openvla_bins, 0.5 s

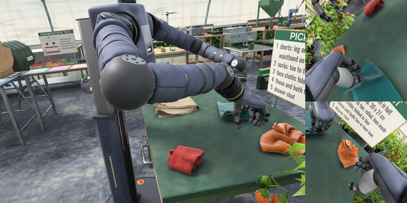R 312 71 670, 17 90 40, 94 -27 20, 33, tips 15 23 124, 21 71 125, 4 71 125, -13 72 122, -28 74 109. L 397 46 950, 9 92 39, 17 -40 90, 3, tips 15 -35 125, 22 -54 126, 4 -52 127, -13 -47 122, -28 -49 109. Base. Camera 1317, -9 -92 -38

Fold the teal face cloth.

128 128 128 128 128 128 89 128 128 128 128 128 128 128 128 128 128 128 128 128 128 128 132 95 151 92 130 136 0 128 128 128 128 128 128 128 128 128 128 128 128 128 128 128 128 128 128
